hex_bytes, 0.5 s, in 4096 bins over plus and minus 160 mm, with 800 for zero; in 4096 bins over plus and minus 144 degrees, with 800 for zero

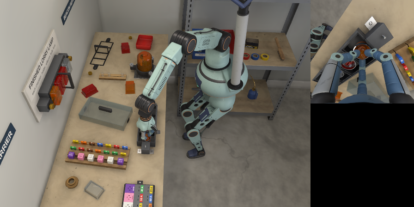R -46 1262 870, 0 100 -1, -98 0 -22, 13, tips 0 -14 146, 13 7 146, -12 7 146. Base. Camera 1323, 0 76 65, 100 0 0

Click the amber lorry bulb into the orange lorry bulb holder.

7FB7FB887800800800EFA80086D7AD77F7B578D88A7BE77F800800800
